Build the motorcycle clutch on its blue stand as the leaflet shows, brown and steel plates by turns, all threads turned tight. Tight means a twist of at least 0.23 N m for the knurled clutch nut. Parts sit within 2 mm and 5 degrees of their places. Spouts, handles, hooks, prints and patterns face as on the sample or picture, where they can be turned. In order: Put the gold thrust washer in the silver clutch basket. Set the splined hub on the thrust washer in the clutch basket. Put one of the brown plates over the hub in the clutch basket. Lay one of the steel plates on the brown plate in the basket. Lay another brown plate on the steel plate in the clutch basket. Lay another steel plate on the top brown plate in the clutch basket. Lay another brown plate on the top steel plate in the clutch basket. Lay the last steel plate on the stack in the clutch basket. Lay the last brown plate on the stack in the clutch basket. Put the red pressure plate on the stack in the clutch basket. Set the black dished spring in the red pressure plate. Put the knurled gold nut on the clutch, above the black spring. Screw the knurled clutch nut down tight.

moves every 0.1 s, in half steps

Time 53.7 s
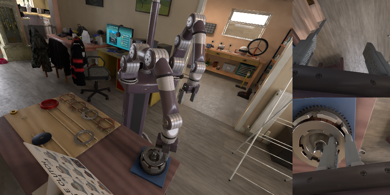C530 R540644356506600499596494473019e515537401 L580608435500600500589500545094e572496479

hold
hold
hold
R498500502
R498502502
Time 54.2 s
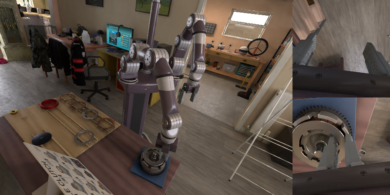C530 R540644356506600499596494473019e515537401 L580608435500600500589500545094e572496479

R500506502
R500506502
hold
hold
hold
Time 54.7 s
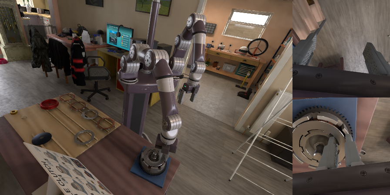C530 R540645356506600499596494472019e515538401 L580608435500600500589500545094e572496479

R500498500500498500500
hold
hold
hold
R500498502500500500510
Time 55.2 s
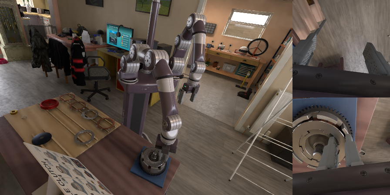C530 R540645356506600499596494473019e515538400 L580608435500600500589500545094e572496479

hold
hold
R498498502
hold
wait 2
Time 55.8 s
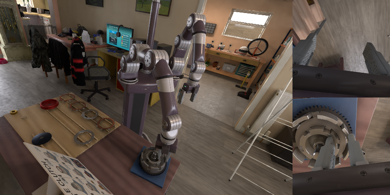C530 R540645356506600499596494473029e515538400 L580608435500600500589500545094e572496479

R500482502
R498464502500500500503
R494450506
R485448513
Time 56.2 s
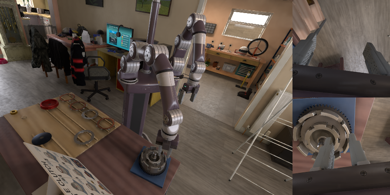C530 R539637357506600499596494473032e514533402 L580608435500600500589500545094e572496479

R462464528500502500500
R438484546
R423496556500502502500
R415504561
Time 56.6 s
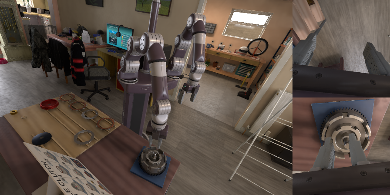C530 R526634367506600498596494472032e508523407 L579608435500600500589500545094e572496479

R413508563502504502500
R412508565502504502500
R412508565500504504500
R412508565500504506500
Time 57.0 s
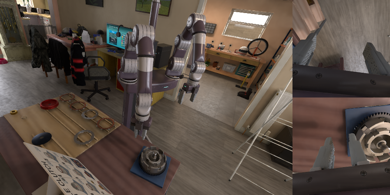C530 R507636380504600498595495469032e498517411 L579608435500600500589500545094e572496478

R412508565502506504500
R412508565502506502500
R412508565500504502500
R412508565500504504500
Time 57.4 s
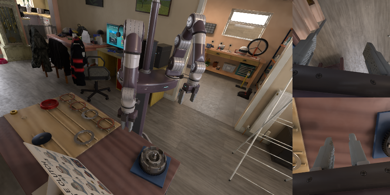C530 R488638394503600498594496466032e487514415 L579608435500600500589500545094e572496478

R413508563502506504500
R415508561502506502500
R421508559
R427506556502504502500
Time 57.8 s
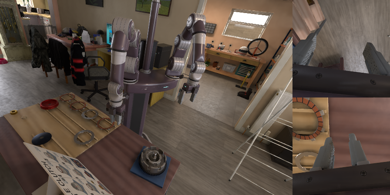C530 R471640406503600499593497463032e475515422 L579607435500600500589500545094e572496478

R431506554502506502500
R435508550
R439508548500504502500
R441508547
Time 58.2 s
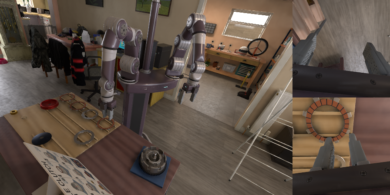C530 R457641417503600499591497459032e465516430 L579607435500600500589500545094e572496478

R440506545500504502500
R442506543
R442506545502502502500
R440506543502504502500
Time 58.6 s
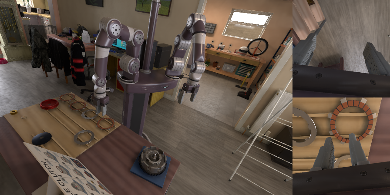C530 R445642426503600499590497457032e457517438 L579607435500600500589500545094e572496478

R438506546500504504500
R439508548
R437506550500504502500
R433506552
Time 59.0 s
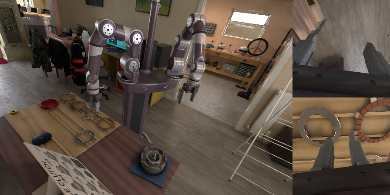C530 R432643436502600498589497455032e449519445 L579607435500600500589500545094e572496478

R425508554500504502500
R419508559
R417512563502504504500
R417516563
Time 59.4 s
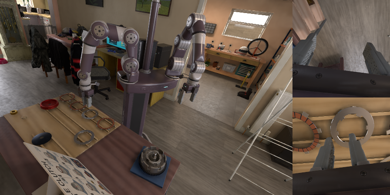C530 R415646448502600497588497453032e440523453 L579607435500600500589500545094e572496478

R427522554
R442526543
R467528524
R488526509
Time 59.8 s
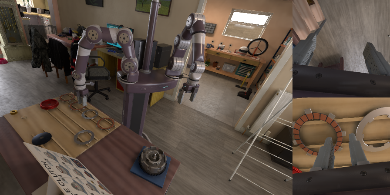C530 R404652456501600498588498453032e432530459 L579607435500600500589500545094e572496478

R498514502
hold
hold
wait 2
R502500500
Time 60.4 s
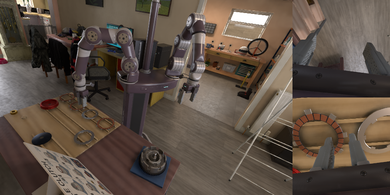C530 R404653456501600498588498453032e431531458 L579607435500600500589500545094e572496478

hold
hold
hold
R504508500
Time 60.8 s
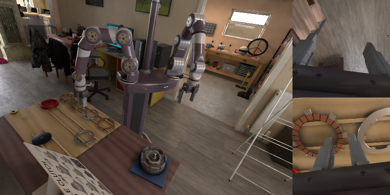C530 R404653456501600498588499453032e431532458 L579607435500600500589500545094e572496478

R504516500500502502500
R502522500
R500522500
R502518502
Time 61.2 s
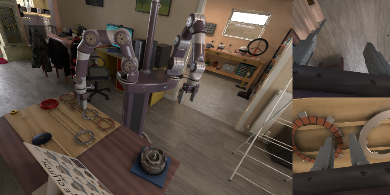C530 R404658456500600498588499452032e429535458 L579607435500600500589500545094e572496478

R502512502
hold
R502500500
hold
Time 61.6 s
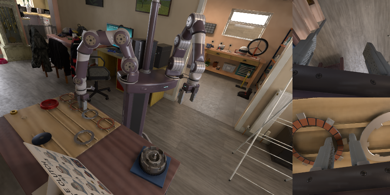C530 R405660456500600498588499452032e428537458 L579607435500600500589500545094e572496478

R502498500498500500469
hold
R502498500500500500500
hold
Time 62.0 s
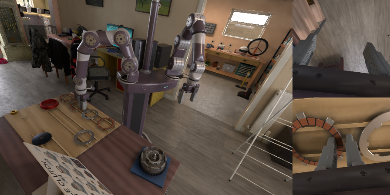C530 R405660456500600498588499452021e428537458 L579607435500600500589500545094e572496478

hold
hold
R500482502
R502464502
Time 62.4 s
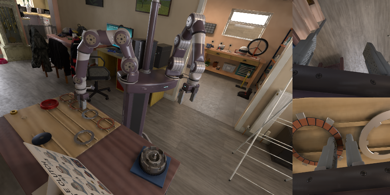C530 R404657456500600498588499452021e429536458 L579607435500600500589500545094e572496478

R508444498
R517430489
R538434472
R560448457500498500500
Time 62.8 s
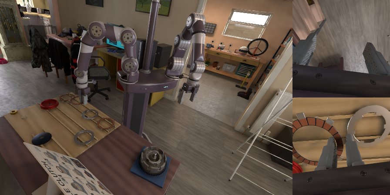C530 R410644451499600498588500452021e436524457 L579607436500600500589500545094e572496478

R577466446
R585482439
R583490441498498496500
R579494445
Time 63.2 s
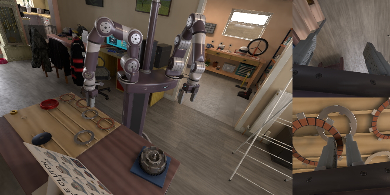C530 R427641439500600498588499453021e447518449 L579607435500600500589500545094e572496478

R573494448
R569494450
R565494452498498498500
R564494456
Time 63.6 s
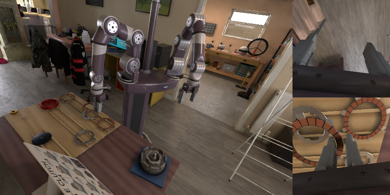C530 R441640428500600498589499454021e454515441 L579607435500600500589500545094e572496478

R560494459
R558494459500498498500
R560494457
R560494457
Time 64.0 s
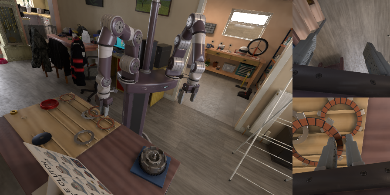C530 R453639419500600498589499455021e461514433 L579607435500600500589500545094e572496478

R560494457498498498500
R560492457
R564492454
R567492452500498498500
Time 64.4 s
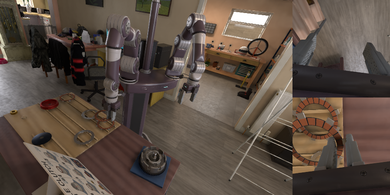C530 R466638409500600498590499455021e469513425 L579607435500600500589500545094e572496478

R569492448
R573492444498498496500
R581492441
R587490441500498498500
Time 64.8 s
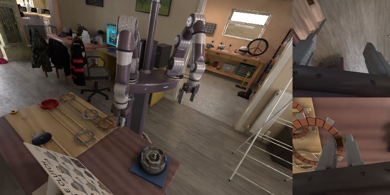C530 R482637397502600497590497457021e480512416 L579607435500600500589500545094e572496478

R589490437500498498500e560500465 Le500500502
R588492435
R589492437498498498500
R589492437
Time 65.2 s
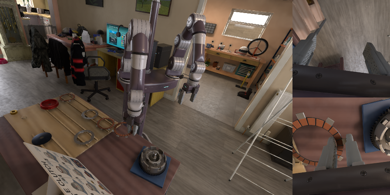C530 R501636383502600497591497458021e493513410 L579608435500600500589500545094e572496479

R589494439498498498500
R589496439
R589496439500498498500
R587498437
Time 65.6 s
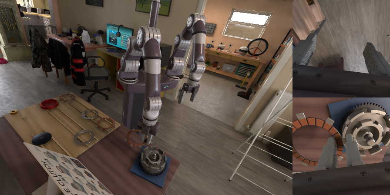C530 R519635369502600498591497459021e504518407 L580608435500600500589500545094e572496479

R587500437498498498500
R587502439
R579506445
R567514452
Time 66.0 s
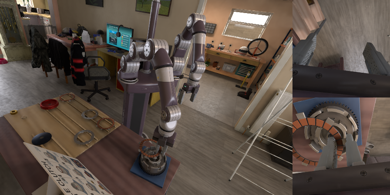C530 R536636356502600497591497460021e513528402 L580608435500600500589500545094e572496479

R544528469
R521538485
R508534496
R502522500
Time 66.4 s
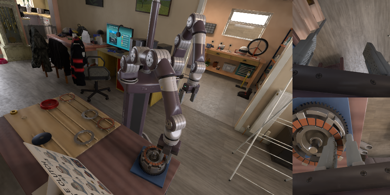C530 R541643352503600497591496460021e517537399 L580608435500600500589500545094e572496479

R500510502
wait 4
R498498502
hold
R498498504
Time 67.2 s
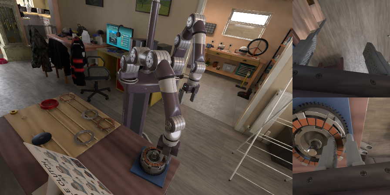C530 R541644352503600497591496460021e517538399 L580608435500600500589500545094e572496479

hold
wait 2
R498500502
R498502502
R498502502
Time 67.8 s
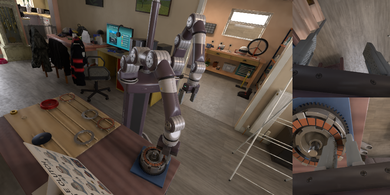C530 R541645353503600497591496460021e517538399 L580608435500600500589500545094e572496479

R500502502
hold
hold
hold
R498498502500500502510
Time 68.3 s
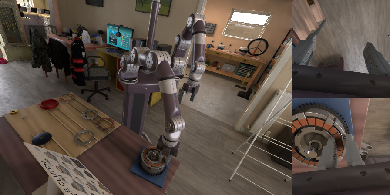C530 R541645353503600497591496460021e517538398 L580608435500600500589500545094e572496479

R498498502500500502509
R500498502500500500500
hold
hold
hold
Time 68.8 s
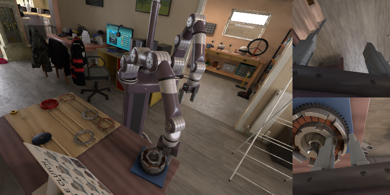C530 R541645353502600497591497460030e517539398 L580608435500600500589500545094e572496479

R498482502
R498464502
R494452506
R485450513
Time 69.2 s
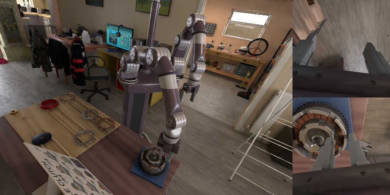C530 R540639353502600497591496460030e516534400 L580608435500600500589500545094e572496479

R464464528
R440484545
R423498556
R415506563502502502500
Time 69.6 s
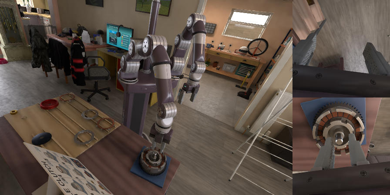C530 R529635362503600496591496460030e510524404 L580608435500600500589500545094e572496479

R414508567
R414510567
R414510567502502500500
R412508567
